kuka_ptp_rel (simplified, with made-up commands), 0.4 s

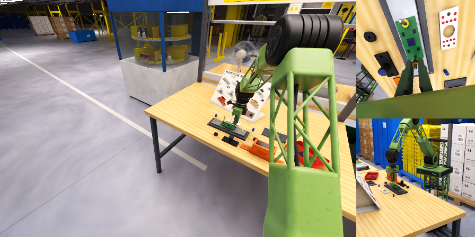R joints -10 41 95 0 45 -62, 887 149 66, 0 0 -100, 95 -30 0, 13. Torso joints 608. Base. Camera 22 226 666, 76 29 -58, 35 -94 0

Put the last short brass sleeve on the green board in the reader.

PTP_REL {A1 -0.01, A2 1.39, A3 0.89, A4 -0.01, A5 -2.30, A6 0.02}
GRIP(8.0)
